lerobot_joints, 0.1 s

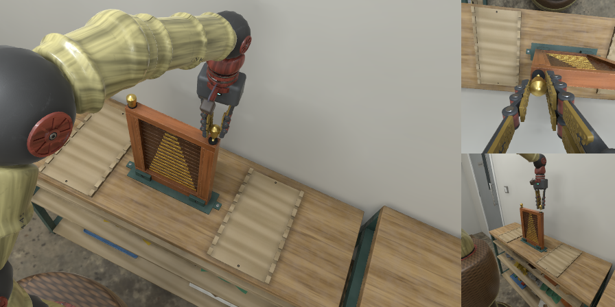R joints 9 6 24 87 0 62 -17, 588 -87 383, 0 0 -100, -15 99 0, 24. Torso joints 249. Base. Camera 72 -278 1103, 54 15 -83, 42 -90 12
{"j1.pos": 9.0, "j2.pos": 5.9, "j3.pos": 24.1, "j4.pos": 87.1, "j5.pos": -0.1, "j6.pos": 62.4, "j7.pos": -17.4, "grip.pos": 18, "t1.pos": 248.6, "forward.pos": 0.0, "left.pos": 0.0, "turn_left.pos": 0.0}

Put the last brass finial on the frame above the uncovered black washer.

{"j1.pos": 9.1, "j2.pos": 5.6, "j3.pos": 24.4, "j4.pos": 87.7, "j5.pos": -0.1, "j6.pos": 62.0, "j7.pos": -17.6, "grip.pos": 0, "t1.pos": 248.6, "forward.pos": 0.0, "left.pos": -0.1, "turn_left.pos": 0.0}
